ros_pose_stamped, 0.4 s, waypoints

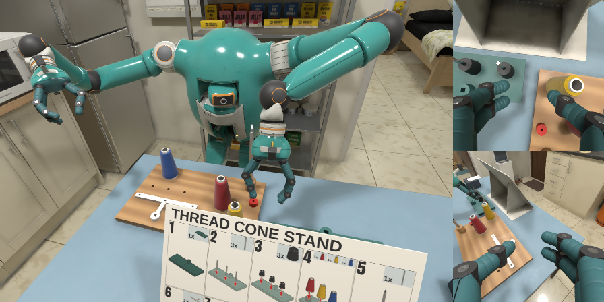R 556 -264 1126, 48 69 -54, 82 -57 0, 34, tips 0 -26 146, 12 25 147, -12 25 147. L 543 265 963, 44 6 -90, 12 -99 -1, 50, tips 0 34 146, 12 -33 147, -12 -33 146. Base. Camera 962 313 1409, -75 -27 -60, -31 95 -4
right_pose: {position: {x: 0.5558, y: -0.2640, z: 1.1261}, orientation: {x: -0.776, y: -0.407, z: -0.427, w: 0.224}}
right_gripper: {position: 0.0341}
right_thumb: {thumb_x: 0.0000, thumb_y: -0.0263, thumb_z: 0.1459}
right_index: {index_x: 0.0115, index_y: 0.0250, index_z: 0.1465}
right_middle: {middle_x: -0.0115, middle_y: 0.0248, middle_z: 0.1466}
left_pose: {position: {x: 0.5434, y: 0.2650, z: 0.9630}, orientation: {x: -0.973, y: -0.057, z: -0.225, w: 0.017}}
left_gripper: {position: 0.0498}
left_thumb: {thumb_x: 0.0000, thumb_y: 0.0340, thumb_z: 0.1457}
left_index: {index_x: 0.0115, index_y: -0.0330, index_z: 0.1466}
left_middle: {middle_x: -0.0115, middle_y: -0.0329, middle_z: 0.1463}
base: {forward: 0.0000, left: 0.0000, turn_left: 0.000}

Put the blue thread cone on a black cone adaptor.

right_pose: {position: {x: 0.5556, y: -0.2641, z: 1.1272}, orientation: {x: -0.775, y: -0.408, z: -0.427, w: 0.223}}
right_thumb: {thumb_x: 0.0000, thumb_y: -0.0263, thumb_z: 0.1460}
right_index: {index_x: 0.0115, index_y: 0.0246, index_z: 0.1469}
right_middle: {middle_x: -0.0115, middle_y: 0.0251, middle_z: 0.1469}
left_pose: {position: {x: 0.4960, y: 0.1293, z: 1.0027}, orientation: {x: -0.974, y: 0.047, z: -0.220, w: -0.008}}
left_gripper: {position: 0.0503}
left_thumb: {thumb_x: 0.0000, thumb_y: 0.0343, thumb_z: 0.1457}
left_index: {index_x: 0.0115, index_y: -0.0333, index_z: 0.1467}
left_middle: {middle_x: -0.0115, middle_y: -0.0330, middle_z: 0.1462}
